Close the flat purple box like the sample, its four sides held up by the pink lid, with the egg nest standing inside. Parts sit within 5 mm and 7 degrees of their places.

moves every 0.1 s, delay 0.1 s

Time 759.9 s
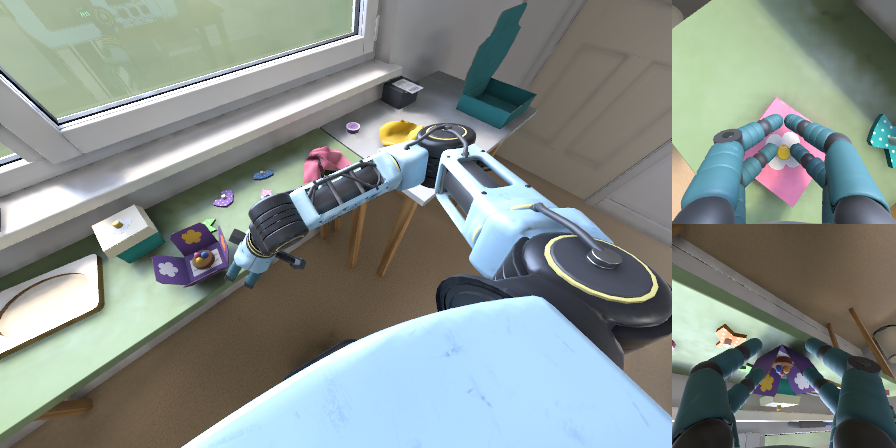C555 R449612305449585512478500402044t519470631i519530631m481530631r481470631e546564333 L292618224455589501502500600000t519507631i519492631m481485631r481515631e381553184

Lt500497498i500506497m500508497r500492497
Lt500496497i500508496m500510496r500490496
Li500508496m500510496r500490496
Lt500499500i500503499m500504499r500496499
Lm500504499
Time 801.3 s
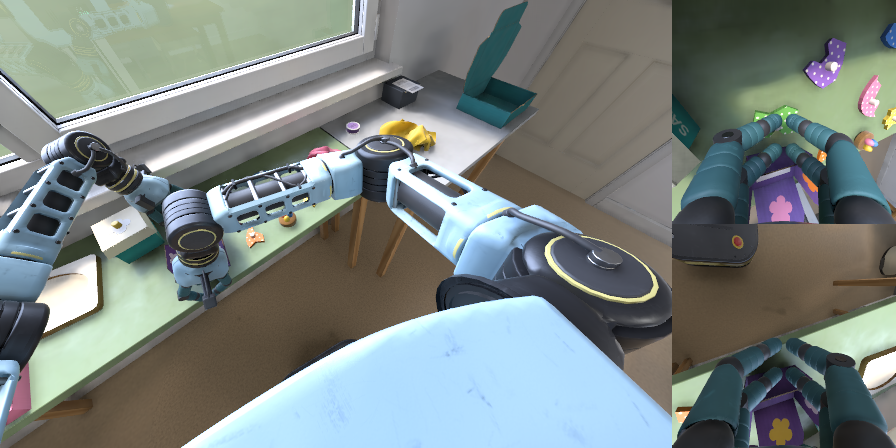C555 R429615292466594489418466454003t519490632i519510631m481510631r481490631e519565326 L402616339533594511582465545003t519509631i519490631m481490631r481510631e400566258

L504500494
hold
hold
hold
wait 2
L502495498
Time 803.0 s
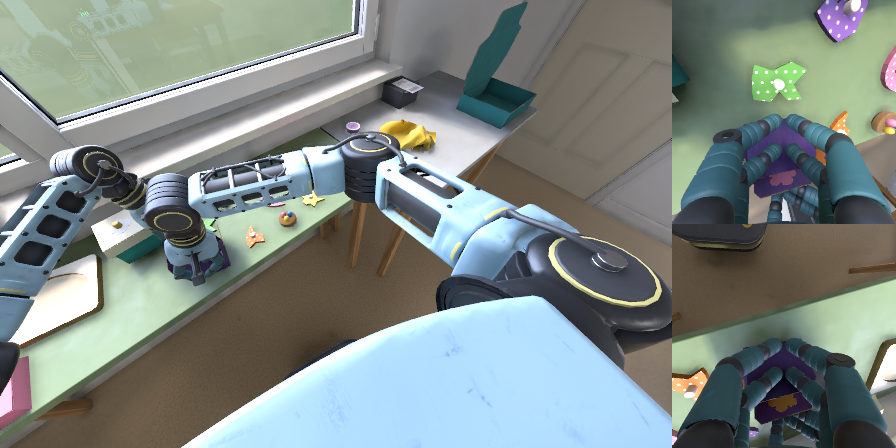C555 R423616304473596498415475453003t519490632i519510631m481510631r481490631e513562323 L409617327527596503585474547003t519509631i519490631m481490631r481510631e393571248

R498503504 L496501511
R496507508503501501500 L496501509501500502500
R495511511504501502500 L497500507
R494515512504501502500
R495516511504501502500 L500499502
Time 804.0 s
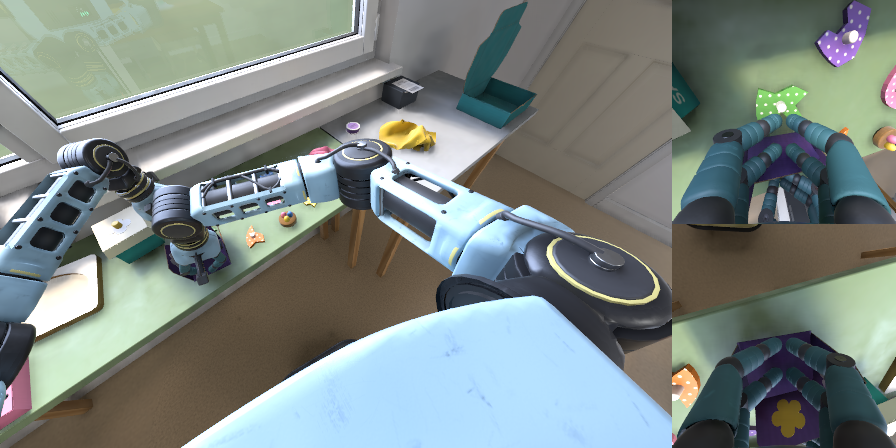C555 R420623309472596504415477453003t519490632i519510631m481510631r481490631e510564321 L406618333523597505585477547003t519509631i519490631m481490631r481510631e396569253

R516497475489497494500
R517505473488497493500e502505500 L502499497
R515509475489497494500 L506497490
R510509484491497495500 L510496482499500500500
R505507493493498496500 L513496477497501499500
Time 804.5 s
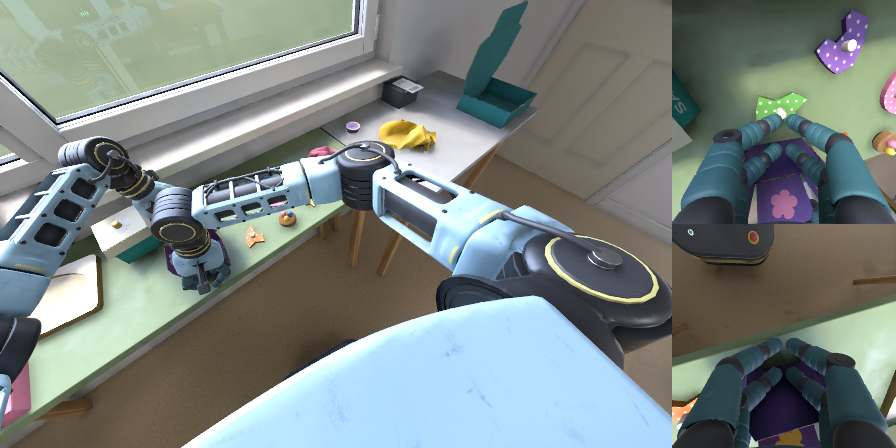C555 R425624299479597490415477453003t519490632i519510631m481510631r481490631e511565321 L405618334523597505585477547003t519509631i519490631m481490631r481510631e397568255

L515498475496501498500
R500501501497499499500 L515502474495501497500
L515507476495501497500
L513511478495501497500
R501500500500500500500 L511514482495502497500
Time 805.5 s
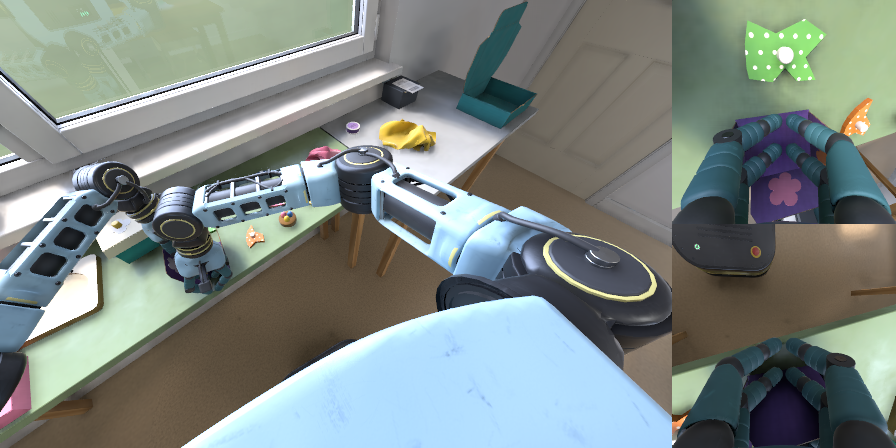C555 R426625298482597485415477453003t519490632i519510631m481510631r481491631e511566321 L413623320528596495585477547003t519509631i519490631m481490631r481510631e393574246

L491488518504499503500
L489488521505498503500
L489491521506498503500
R502499499 L489495520506498503500
R504497494503501502500 L489498521
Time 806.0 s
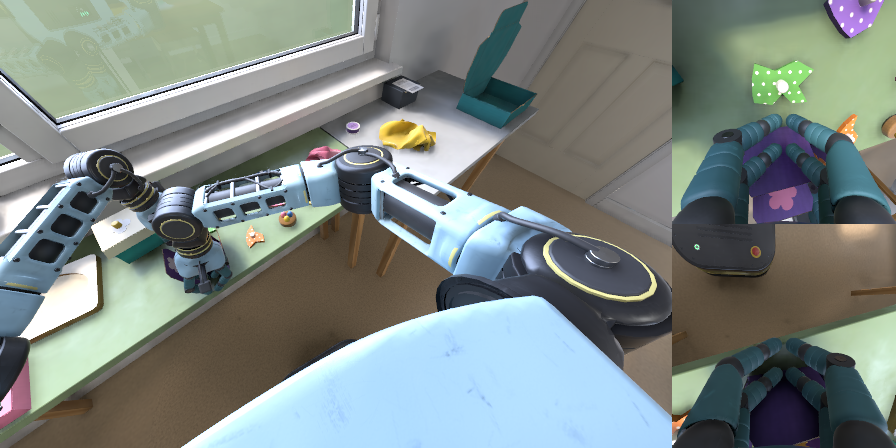C555 R426625298482597485415477453003t519490632i519510631m481510631r481491631e511566321 L409620327526597501585477547003t519509631i519490631m481490631r481510631e394571250

R508494488507502504500 L488500522
R511489482509503505500 L488498525501500501500
R513485479509503505500 L488495524
R510488483507502504500 L492494517
R506492490 L496496509
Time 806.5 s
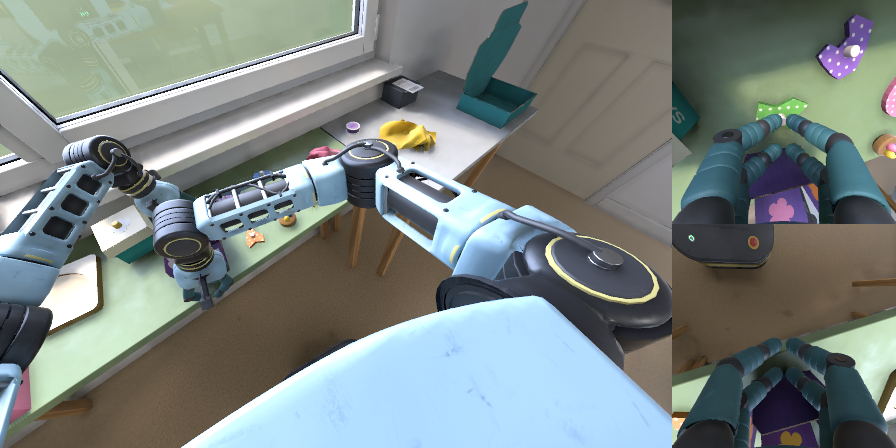C555 R429622293477597494415477453003t519490632i519510631m481510631r481491631e513565322 L404619337525597503585477547003t519509631i519490631m481490631r481510631e400567258

hold
hold
hold
hold
R503488503502498500500t500489499i500511500m500511500r500489500 L498489494501501501500t500512500i500488500m500488500r500511500
R507476509504497500500t500477499i500523500m500523500r500477500 L495477489503502502500t500517500i500483500m500483500r500517500
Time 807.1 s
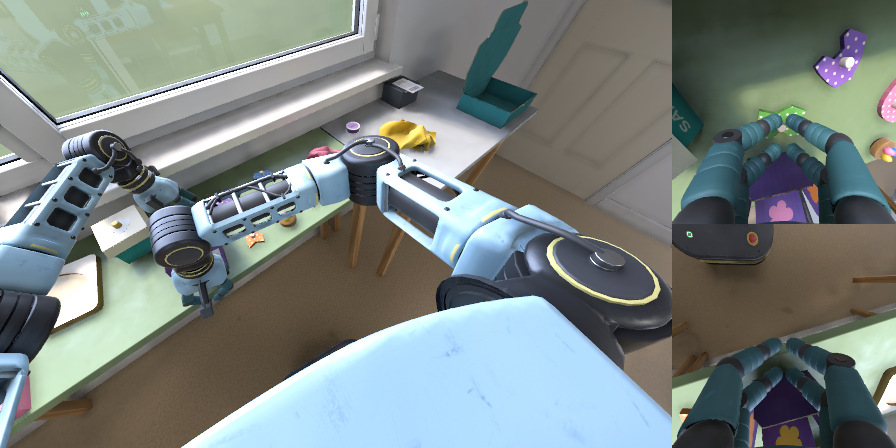C555 R429621291476597497415477453004t519490632i519510631m481510631r481491631e513564323 L403618339524597504585477547003t519510631i519490631m481490631r481510631e402565261

R514461520507495501500t500470500i500532500m500532500r500468500 L488464478505505503500
R522454531510493501500t500476500 L481457467508507504500
R531459546512492501500e537472521 L472462453509508505500
R539471558512491501500 L465472442509508505500
R544484566513491501500 L460484434509509505500e463504428
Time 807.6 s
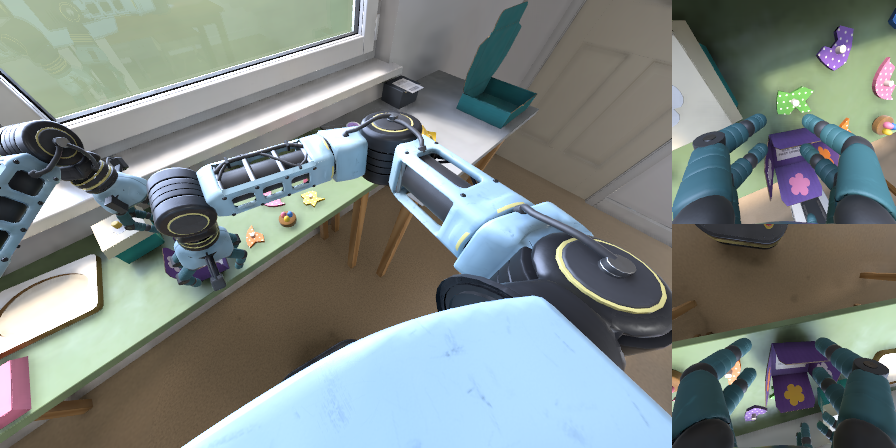C555 R437606303474596506419482444067t519458631i519541631m481541631r481459631e520556328 L396605328519597512590478538036t519526631i519474631m481474631r481526631e391564249

R547493570512491500500 L458492430508509505500e470503423
R548499571513491500500 L457497429508509506500e477499421
R548504570512492499500 L456499429508508506500
R544513564512492499500 L456499429508508506500
R538521556512493499500 L456500429507508506500
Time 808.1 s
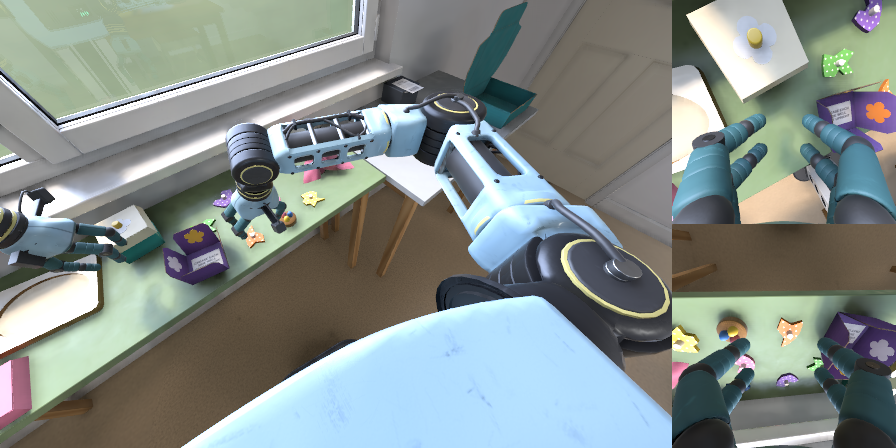C555 R454604330472594518427491432070t519457631i519543631m481543631r481458631e543552334 L378603301514597522595481525037t519526631i519474631m481473631r481527631e378565218

R529526541510494499500 L456500429507509506500
R520526527508496499500 L456500428507509507500
R512518515 L456499429508508507500
L456499429508508507500
L456499430507508507500
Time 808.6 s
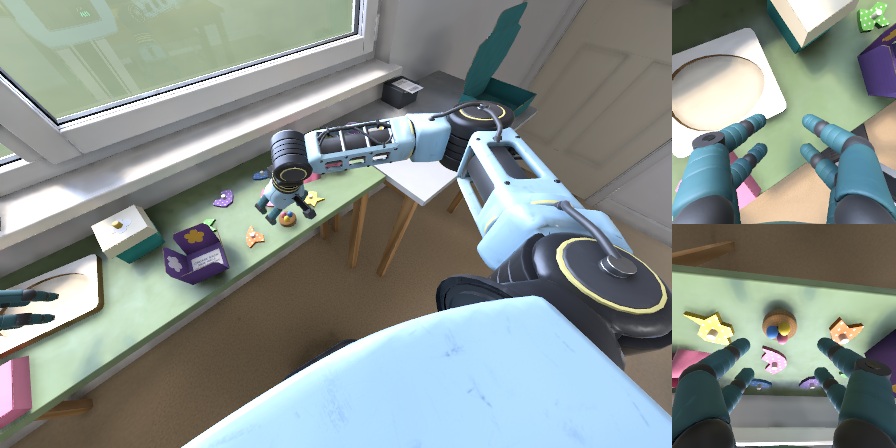C555 R463613345471592526432500427070t519457631i519543631m481543631r481458631e555555334 L360603274508595532598487512037t519526631i519474631m481473631r481527631e380552186

R502501500 L457500432507507508500
L460505436507507508500e524472468
L465511443506506507500
L473515455505505506500
L481516468504504505500
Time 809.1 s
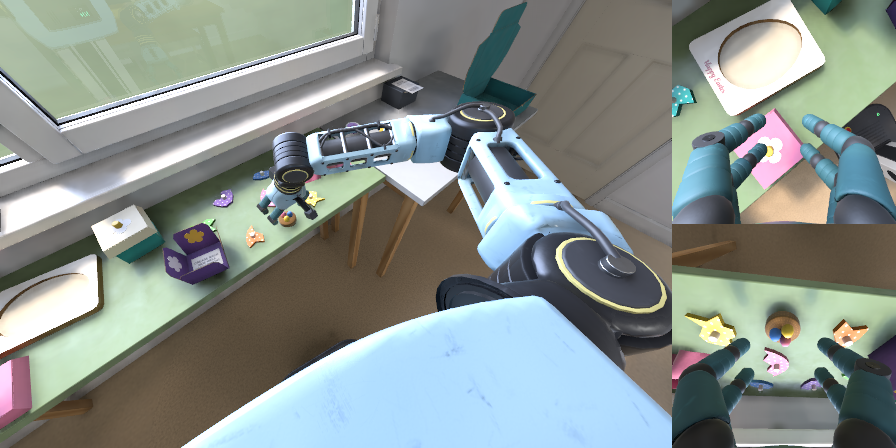C555 R464614345471592527432500427070t519457631i519543631m481543631r481458631e556556334 L344605249503591540600496502037t519526631i519473631m481473631r481527631e390537170

L490512482
L496506491
hold
hold
hold
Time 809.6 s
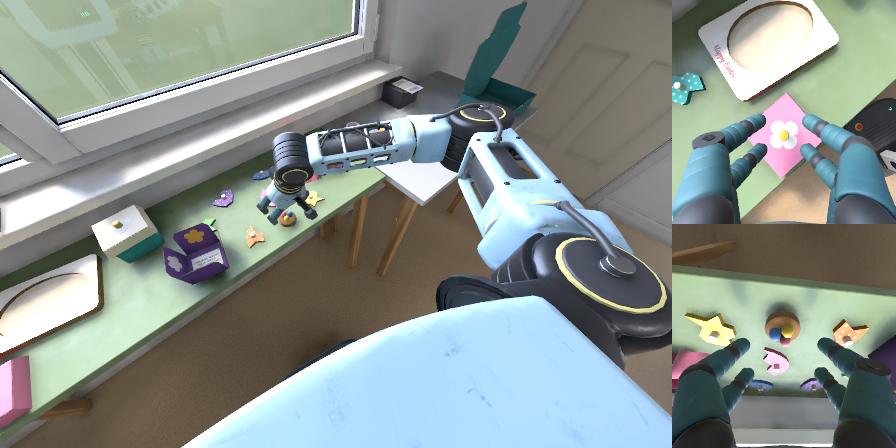C555 R464614345471592527432500427070t519457631i519543631m481543631r481458631e556556334 L340609243501590543600500499037t519526631i519473631m481473631r481527631e392536167

R498507503
R495515506
R494522506
R496524505
R498523502
R500520501
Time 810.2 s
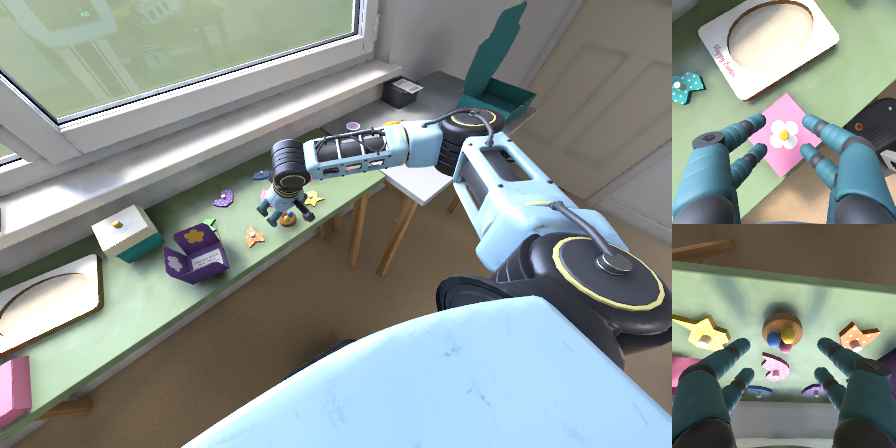C555 R462619347471592527432500427070t519457631i519543631m481543631r481458631e554558334 L340609243501590543600500499037t519526631i519473631m481473631r481527631e392536167

R501514500
hold
hold
hold
hold
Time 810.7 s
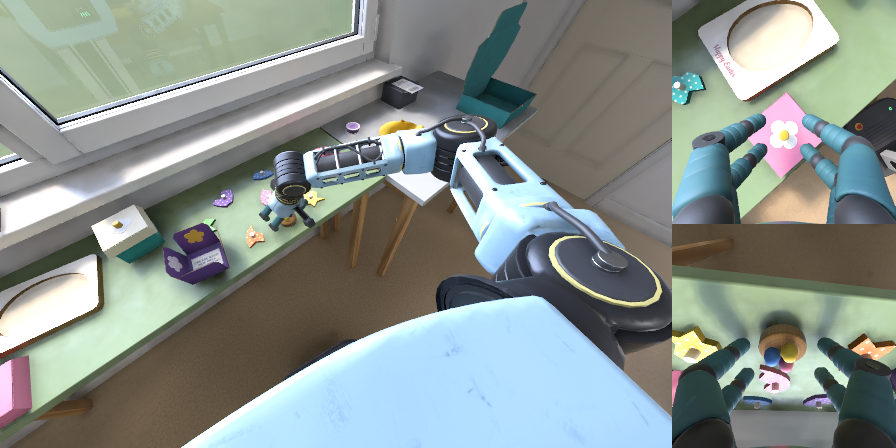C555 R461625347471592527432500427070t519457631i519543631m481543631r481458631e553561334 L340609243501590543600500499037t519526631i519473631m481473631r481527631e392536167

Rt500506500i500494500m500494500r500506500
Rt500512500i500488500m500488500r500512500
hold
Rt500501500i500499500m500498500r500502500
Rt500505499i500493499m500492499r500508499
Rt500504500i500495500m500496500r500504500
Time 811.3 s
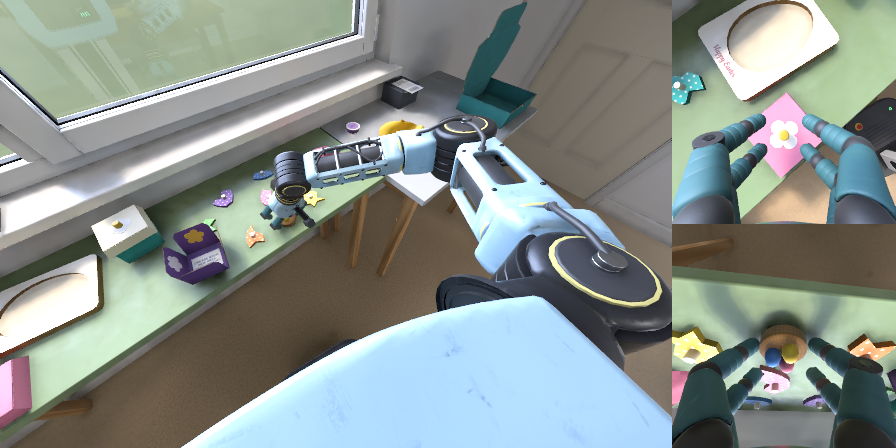C555 R461625347471592527432500427050t519467631i519533631m481533631r481467631e553561334 L340609243501590543600500499037t519526631i519473631m481473631r481527631e392536167

Rt500505499i500493499m500494499r500506499
Rt500508499i500488498m500489498r500511498
R501498499t500511497i500483496m500484496r500516496
R501489499m500487497e501493501
R501478499t500510498r500507498e501486502
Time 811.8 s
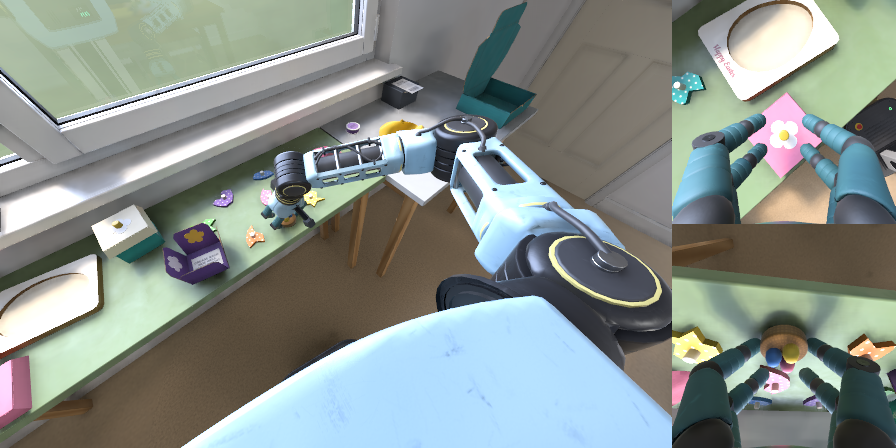C555 R461625347471592527432500427043t519471631i519530631m481522629r481478630e553561334 L340609243501590543600500499037t519526631i519473631m481473631r481527631e392536167

R499463498t500507499i500488498m500501501r500499501e500483502
R495450496500501500500t500505500i500491499m500506502r500494502e497478503
R487440491500503500500t500504500i500493499m500508502r500492502 Le499501501
R478438485500504500500t500504500i500494499m500507502r500493502
R463448476500505500500t500503500i500495499m500506501r500494501
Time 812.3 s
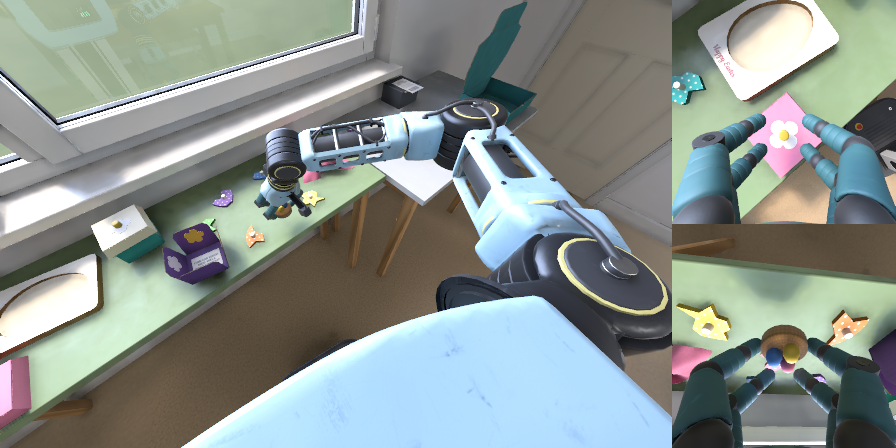C555 R460610346471592527431500428043t519471631i519530631m481520629r481481629e552553335 L340609243501590543600500499037t519526631i519473631m481473631r481527631e392536167

R451464467500505500500i500496499r500496501
R441480461500505500500t500503500m500503501r500497501
R437491457500505500500
R435497456500505501500t500502499i500496499m500502500r500498500
R436501456500504501500i500497500
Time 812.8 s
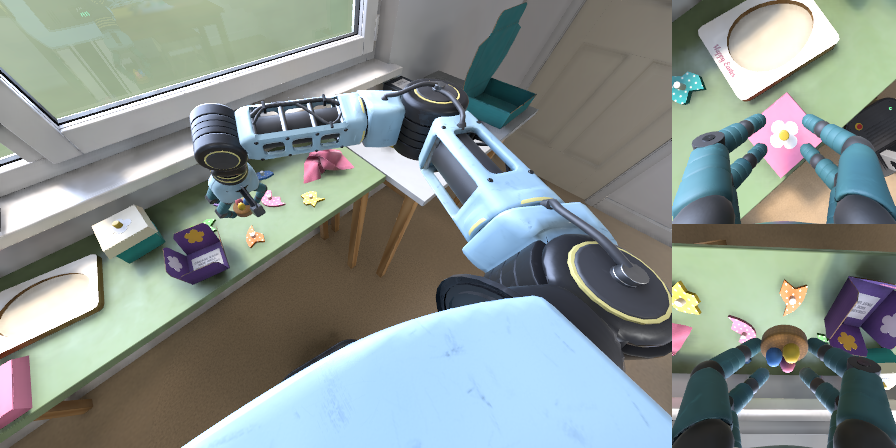C555 R441597334474592529426500433044t519470631i519531631m481526631r481475631e531547332 L340609243501590543600500499037t519526631i519473631m481473631r481527631e392536168

R441507460500504501500
R448512464500503501500t500503500i500495500m500499500r500501500
R461516473501503502500t500506499i500489498m500494499r500506499
R473516480501502502500t500507499i500487498m500492499r500508499
R485512489i500489498m500495499r500505499
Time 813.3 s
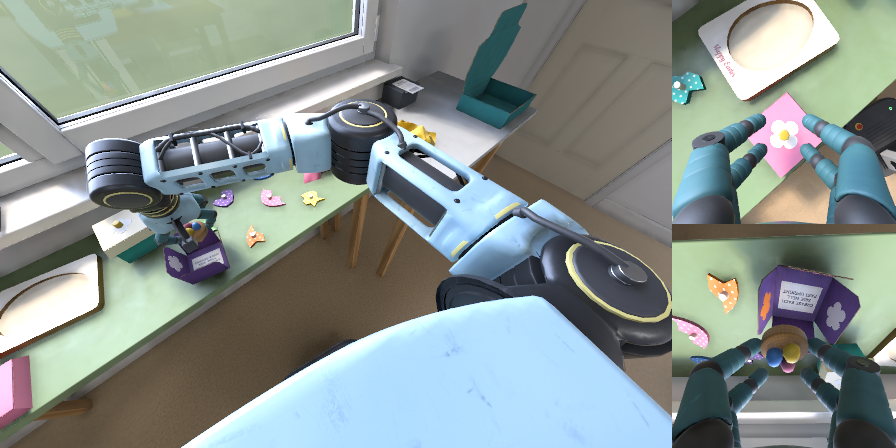C555 R418600319476592530422500437044t519470631i519531631m481525630r481475631e506549320 L340609243501590543600500499037t519526631i519473631m481473631r481527631e392536168

Rt500505500i500492499m500499500r500501500
Rt500504500i500494499m500503501r500497501
Rt500503500i500495499m500504501r500496501
Ri500496499m500504500r500496500
Rm500504500r500496500
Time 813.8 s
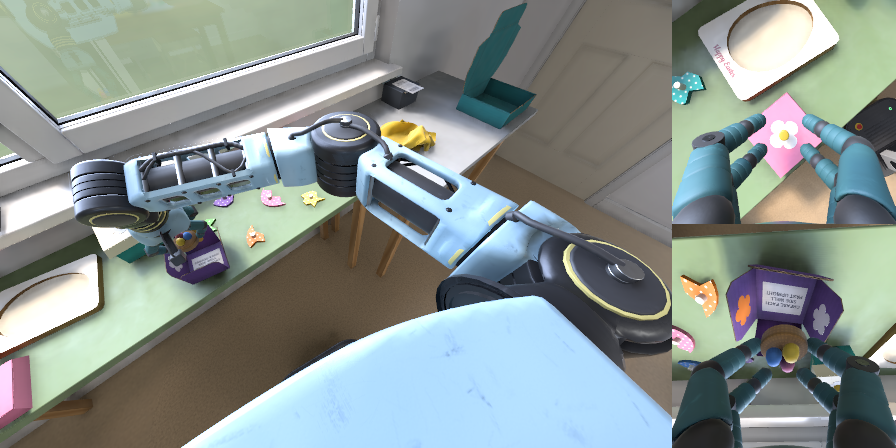C555 R414603317475592531422500438044t519470631i519530631m481523630r481478630e502551317 L340609243501590543600500499037t519526631i519473631m481473631r481527631e392536168

R502505499t500502499i500496499
R502515499e497505498
R502525499i500497500e498509498
R502532499t500504500i500494499m500499500r500501500e497513497
R502536499t500507499i500490498m500495499r500505499e499516497
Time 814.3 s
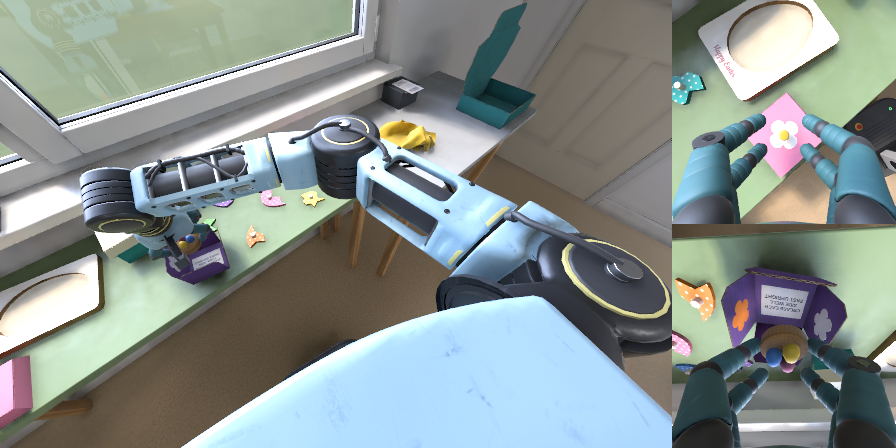C555 R414607316475592531422500438044t519470631i519531631m481526630r481474630e502552317 L340609243501590543600500499037t519526631i519473631m481473631r481527631e392536168

R502536499t500507499i500488498m500493499r500507499
R502533499t500506499i500490498m500496499r500504499
R502527500t500504499i500492499m500500501r500501500
R501520500i500494499m500503501r500497501
R501515500t500503500i500495500m500504501r500496501
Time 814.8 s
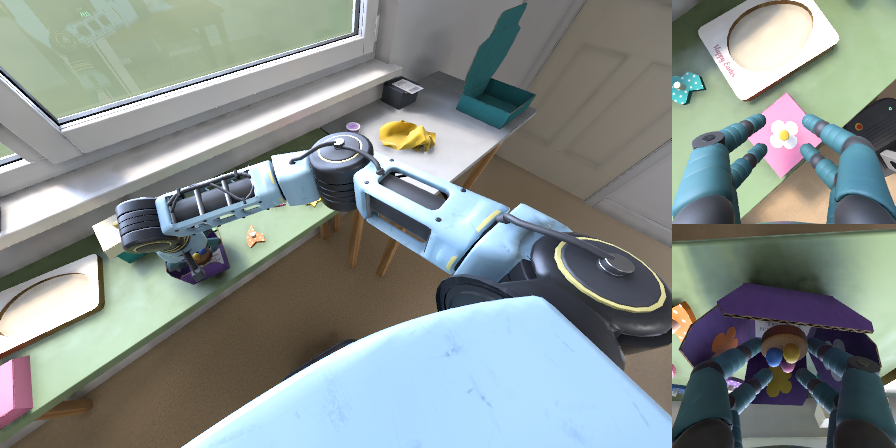C555 R414620316475592531422500438043t519471631i519530631m481521630r481479630e502559316 L340609243501590543600500499037t519526631i519473631m481473631r481527631e392536168

R501510499r500496501
R502506499t500502500i500496499m500503500
Ri500496499r500497500
Rm500502500
R501500500
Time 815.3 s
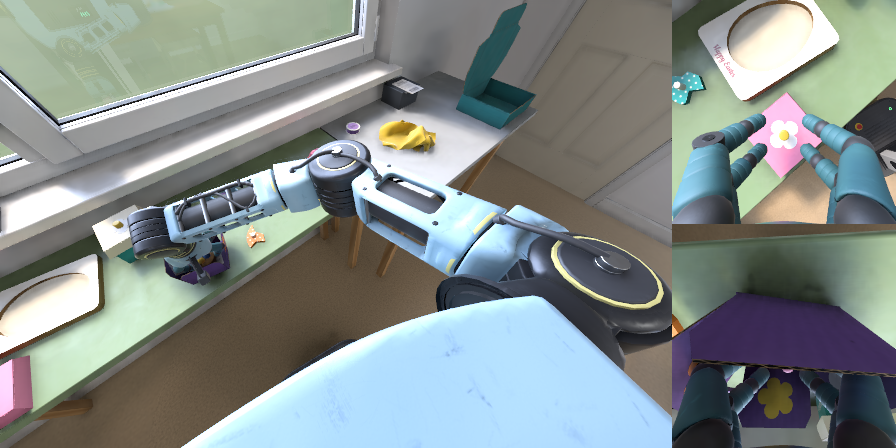C555 R414625316475592531422500438044t519470631i519531631m481526631r481475631e502561315 L340609243501590543600500499037t519526631i519473631m481473631r481527631e392536168

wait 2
Rm500499500r500501500
Rt500501500i500499500
Rt500499500i500501500m500501500r500499500
Rt500497500i500503500m500504500r500496500
Rt500495500i500505500m500506500r500494500
Rt500493500i500507500m500509500r500491500
Rt500495500i500503500
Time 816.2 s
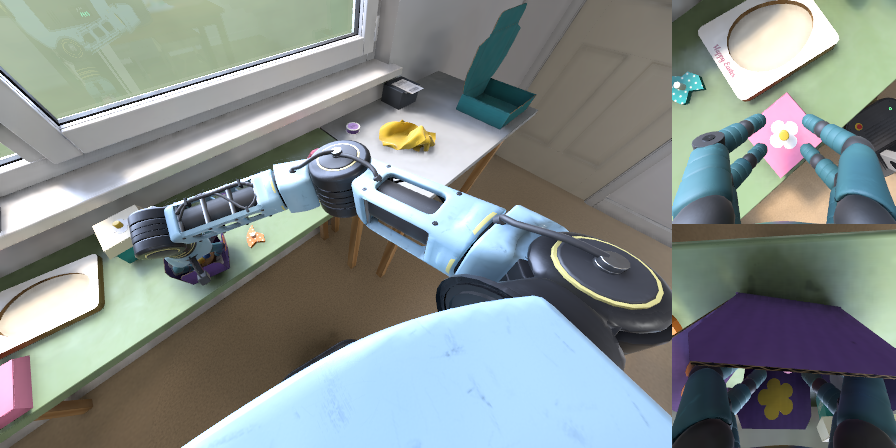C555 R414625316475592531422500438049t519468631i519533631m481529631r481471631e502561315 L340609243501590543600500499037t519526631i519473631m481473631r481527631e392536168

Rt500498500
hold
hold
R501492500
R501484500
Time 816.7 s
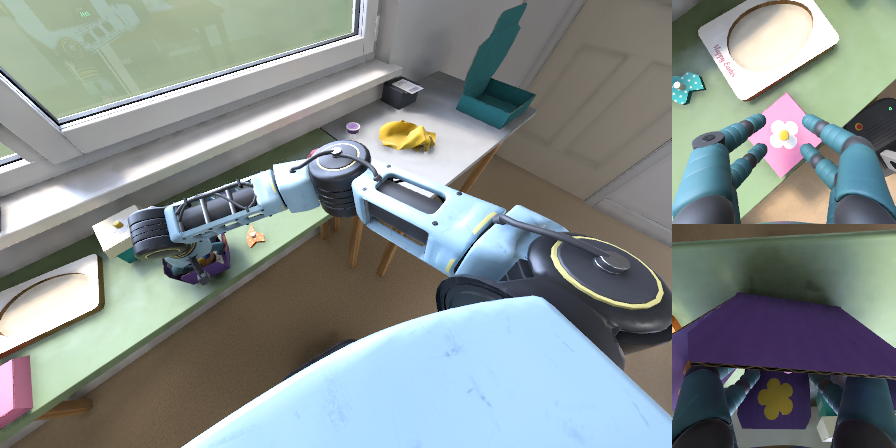C555 R414625316475592531422500438057t519463631i519537631m481536631r481464630e502561315 L340609243501590543600500499037t519526631i519473631m481473631r481527631e392536168

R502476499
R502471499
R503463498
R505456498500499500500e501477505
R516457493500494501500
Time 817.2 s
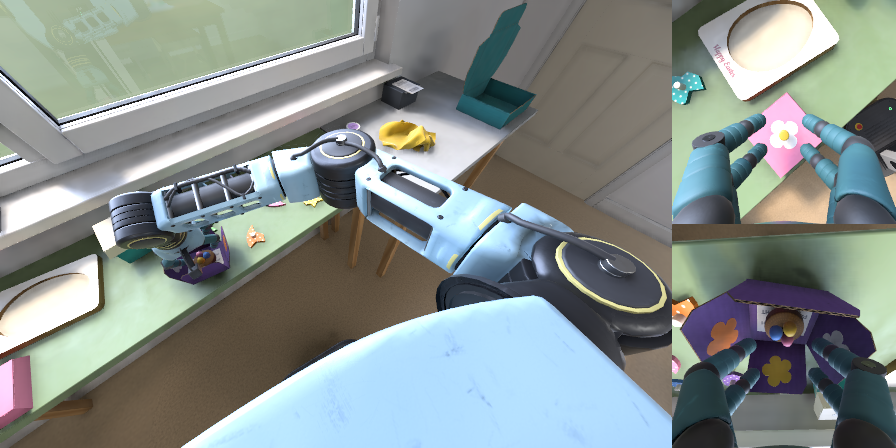C555 R414614316475592531422500438057t519463631i519537631m481536631r481464630e502557317 L340609243501590543600500499037t519526631i519473631m481473631r481527631e392536168

R531463489500488502500
R550476484501480503500
R564488480502474504500
R571499479503470505500
R570508478504469506500
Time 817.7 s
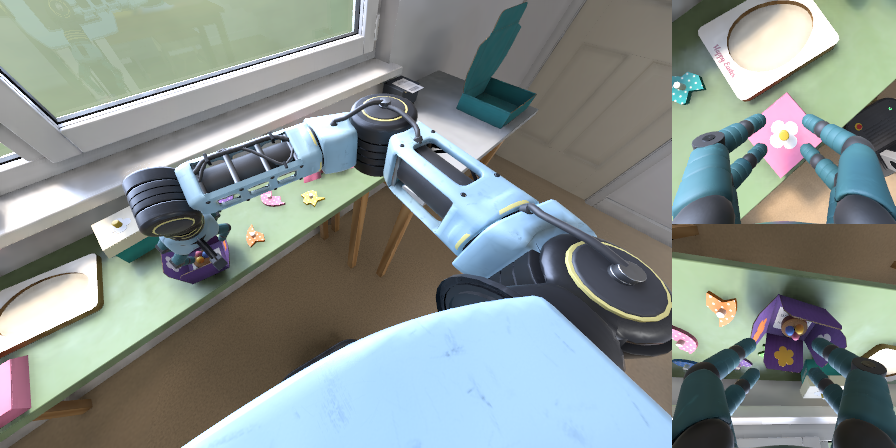C555 R429602311464590526437498422057t519463631i519537631m481536631r481464630e516550327 L340608243501590543600500499037t519526631i519473631m481473631r481527631e392536167

R559517481504471506500
R546523484504475505500
R532525488503481504500
R521522492502486503500
R512515495
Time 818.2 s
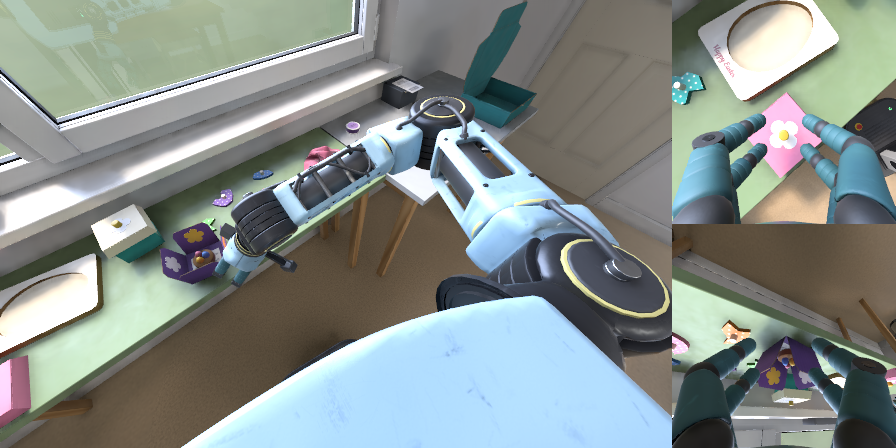C555 R448609304450585516468499405057t519463631i519537631m481536631r481464630e540553334 L340608243501590543600500499037t519526631i519473631m481473631r481527631e392536168

hold
hold
hold
hold
L502507504t500496500i500505500m500505500r500495500
L501515507t500496500i500506499m500506499r500494499
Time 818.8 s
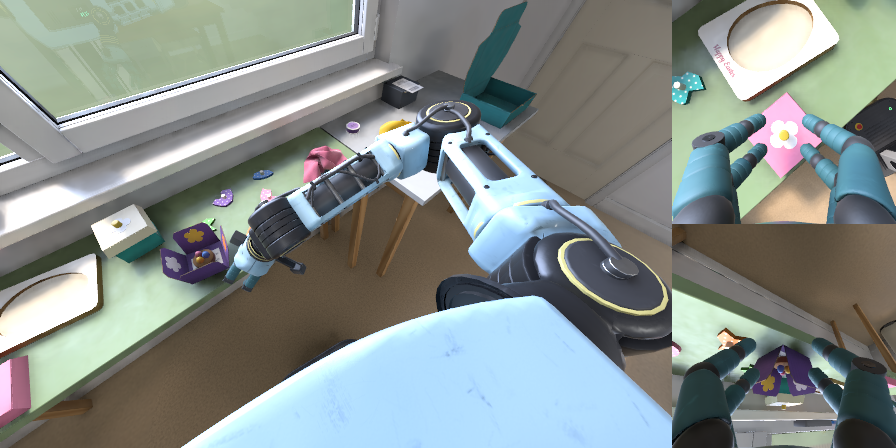C555 R450612304449585514473500404057t519463631i519537631m481536631r481464630e544555335 L340609243501590543600500499037t519526631i519473631m481473631r481527631e392536168

L501521509t500496500i500504500m500504500r500496500
L501522507t500497499i500505499m500505499r500495499
L502519504t500499500i500500501m500501500r500499500
L501515501i500499500
L501510500i500499500m500499500r500501500
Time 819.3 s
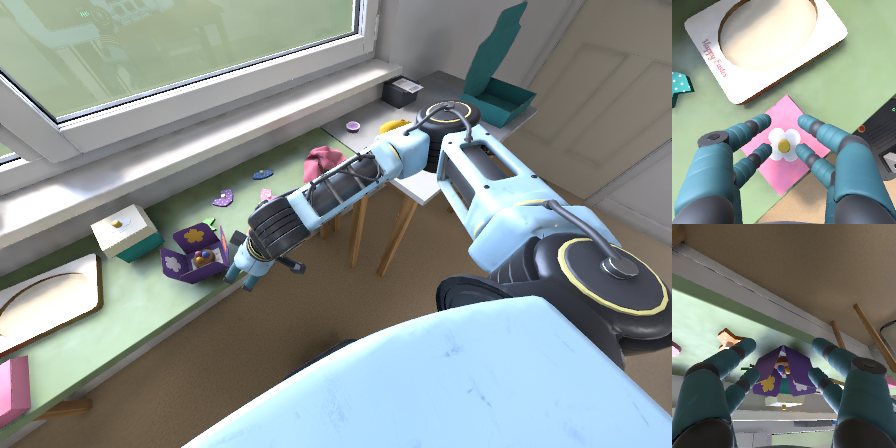C555 R450612304449585514473500404057t519463631i519537631m481536631r481464630e544555334 L340616245501590543600499499026t519521631i519479631m481479631r481521631e389539170

hold
hold
hold
hold
Rt500505500i500495500m500495501r500505501 Lt500495500i500505500m500504500r500495500
hold
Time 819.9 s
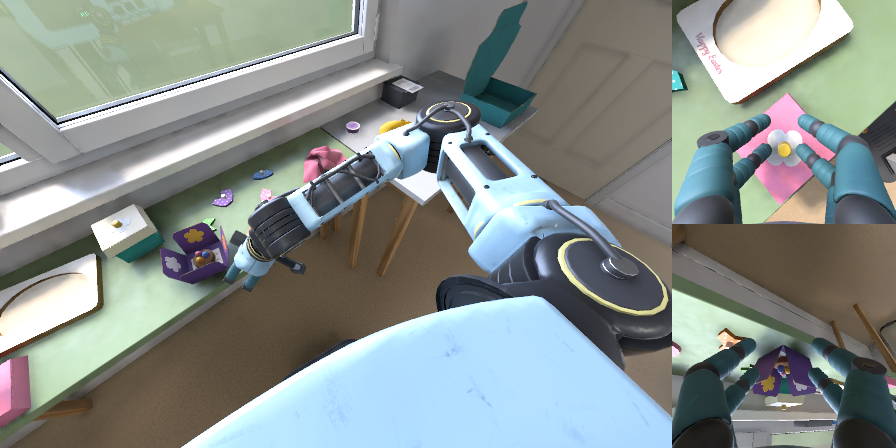C555 R450612304449585514473500404057t519463631i519537631m481536631r481464630e544555334 L340619246501590543600500499027t519522631i519478631m481478631r481522631e389539171

Rt500505500i500495500 Lt500495500
Rm500497500r500503500 Lt500495500i500505500m500504500r500495500
Rt500506499i500491499m500492499r500508499 Lt500495500i500504500m500504500r500495500
Rt500503499i500497499m500496499r500504499 Lt500495500i500504500m500504500
Rt499500500i500499500m500501500r500499500 Lt500495500i500505500m500504500r500495500
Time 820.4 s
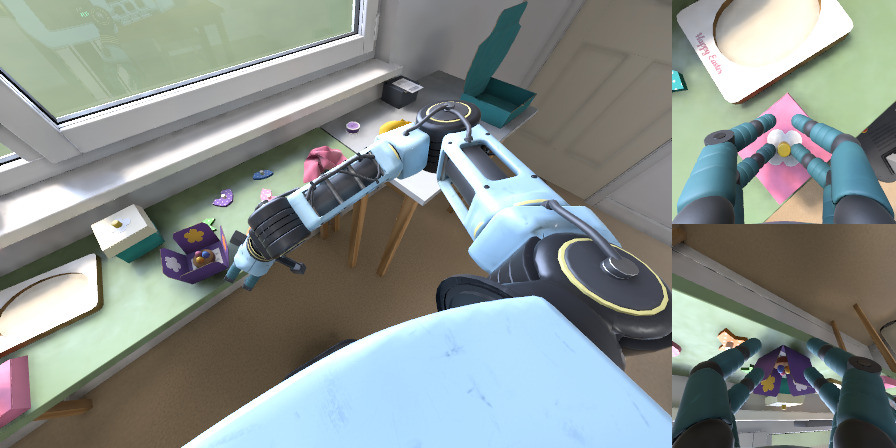C555 R450612304449585514473500404045t519470631i519531631m481530631r481470631e544555334 L340619246501590543600500499013t519514631i519485631m481484631r481515631e389539171

Rt500498500i500502500m500503500r500497500 Lt500495500m500499500r500501500
Lt500495500i500505500m500499500r500501500
Lt500495500i500505500
Lt500496500i500505500
Li500505500
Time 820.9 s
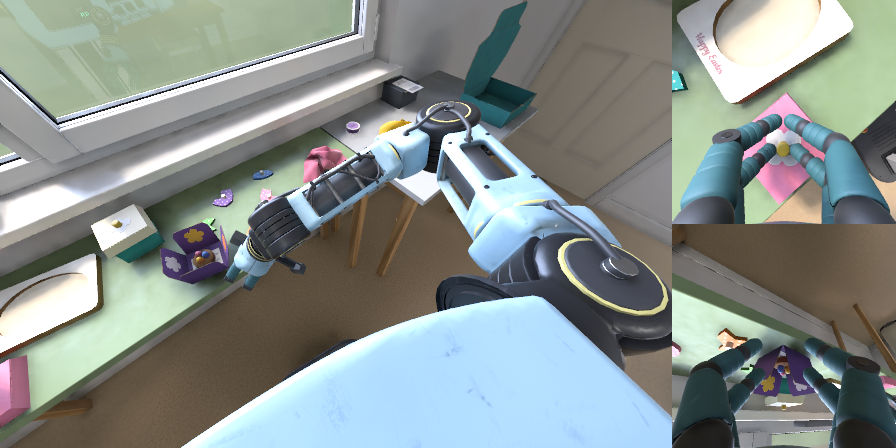C555 R450612304449585514473500404043t519470631i519529631m481530631r481470631e544555334 L340619246501590543600500499000t519507631i519491631m481484631r481515631e389539171

L502497500t500497499i500504499m500505499r500495499
L502488500t500496498i500505497m500507498r500493498
L502476500i500505497r500493498
L502459501500501499500t500496498
L505446505499501498500
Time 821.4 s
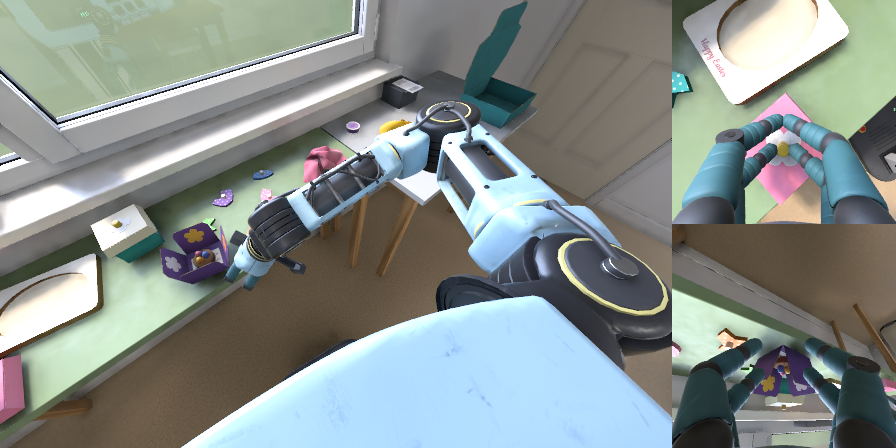C555 R450612304449585514473500404043t519470631i519530631m481530631r481470631e544555334 L340614246501590543600500499000t519505631i519493631m481485631r481513631e389538170

L510435511499502496500
L517432519499503494500
L529443532499504493500t500497499
L541460545499505493500
L549478555498505493500i500504498
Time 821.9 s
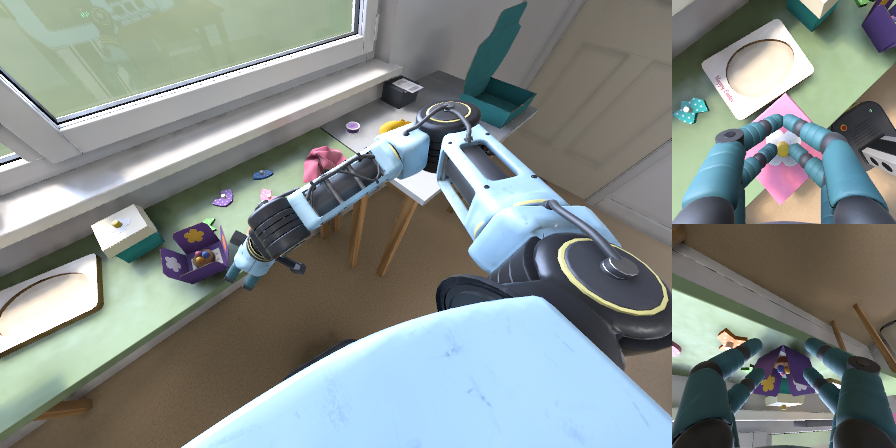C555 R450612304449585514473500404043t519470631i519530631m481530631r481470631e544555335 L346591253508591541600494496000t519505631i519493631m481485631r481513631e390536170

L554489560499505494500
L555495561499504494500
L556498561500504494500t500498498
L556499562500504494500e480539549
L556499562500504494500e483536558
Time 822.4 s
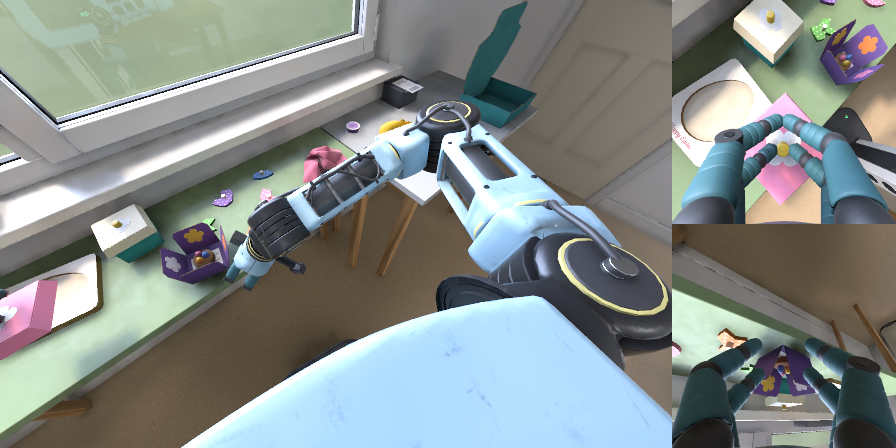C555 R450612304449585514473500404043t519470631i519530631m481530631r481470631e544555334 L367587276518591538598485490000t519505631i519492631m481485631r481513631e382547181

L556498563500504494500t500498499e488535562
L557499562500504494500e493531566
L556499561500504494500e498525567
L555501560500503494500e503520566
L551505556500503494500e508519562
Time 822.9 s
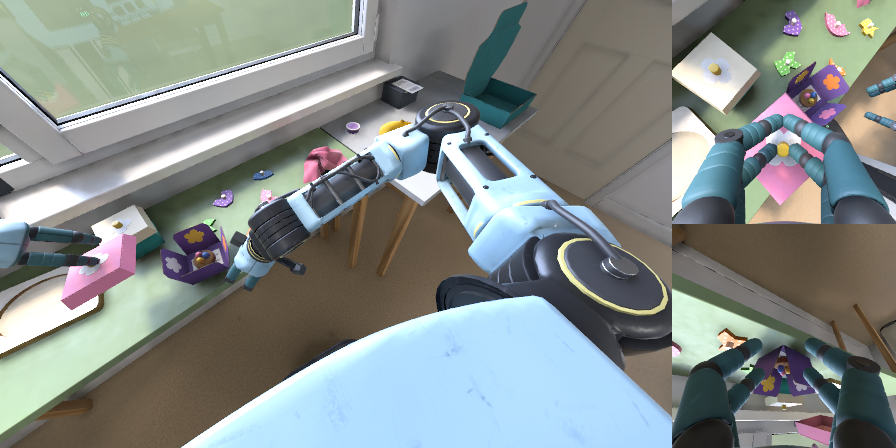C555 R450613303449585514473500404043t519470631i519530631m481530631r481470631e544556334 L389588301528589536596476485000t519506630i519493631m481485631r481513631e377561205

L547511550500503495500e511517554
L537515538500503496500
L526516527501502497500
L515512515
L507507506
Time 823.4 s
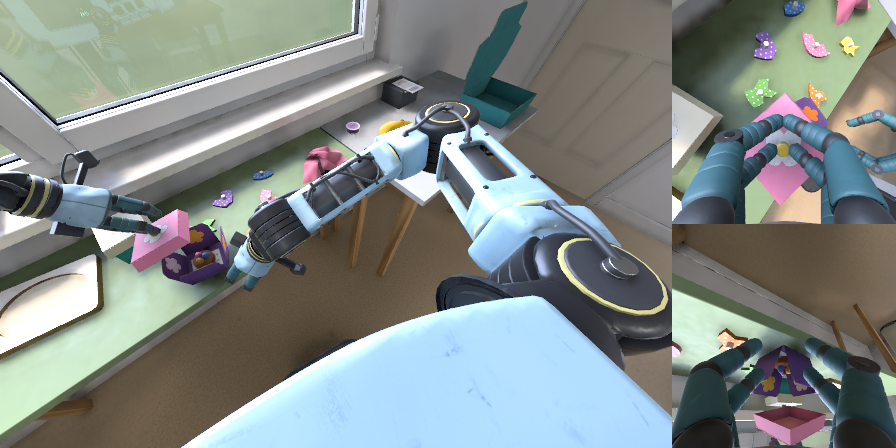C555 R450613303449585514473500404043t519470631i519530631m481530631r481470631e543556334 L404593318535587534594470481000t519506630i519493631m481485631r481513631e380567226

hold
L501501499500500500500
hold
hold
R494506502 L501504499500501500500i500503498
R486513503 L501509499501501499500
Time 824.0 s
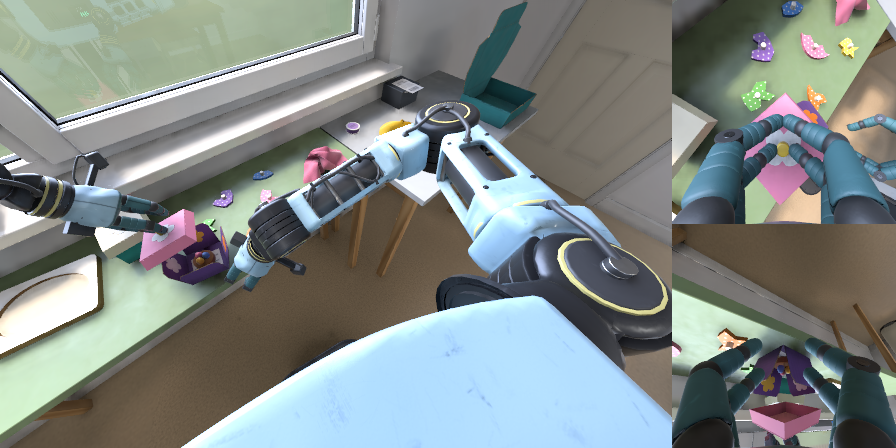C555 R450613303449585514473500404043t519470631i519530631m481530631r481470631e543556334 L405594319535587535593470481000t519506630i519493631m481485631r481513631e381568227

R479519505 L501513499501502499500
R477521506 L501514499
R479518505 L501512499
R483514504 L502510499
R487508503 L504507498
